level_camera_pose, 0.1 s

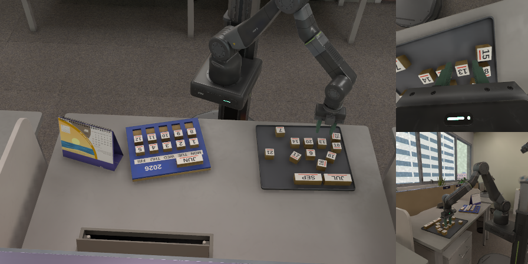R 515 1381 1237, -1 100 0, 98 1 -19, 42. Base. Camera 1448, 1 75 66, 100 -1 0
R629845559499600500598501481042 B500500500

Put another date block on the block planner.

R640847560500600500599500486042
